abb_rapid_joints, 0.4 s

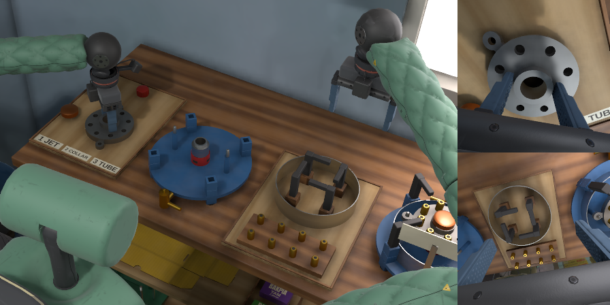R joints 131 52 -101 101 -61 106 -129, 678 -297 258, 0 0 -100, 0 -100 0, 110. L joints 120 65 -104 125 108 -94 19, 596 310 38, 0 0 -100, -64 -77 0, 55. Torso joints 329. Camera -453 -546 1188, 65 32 -69, 47 -88 4
T_ROB_R: MoveAbsJ [131.4,51.9,-100.8,101.3,-60.8,106.3,-128.9], vmax, fine, tool0;
T_ROB_R: g_MoveTo 110.0;
T_ROB_L: MoveAbsJ [120.2,64.8,-103.8,124.6,108.0,-94.1,19.2], vmax, fine, tool0;
T_ROB_L: g_MoveTo 55.4;
Set_torso [328.5];

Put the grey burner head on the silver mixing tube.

T_ROB_L: MoveAbsJ [121.4,64.7,-104.6,124.5,108.3,-93.8,19.9], vmax, fine, tool0;
T_ROB_L: g_MoveTo 39.3;
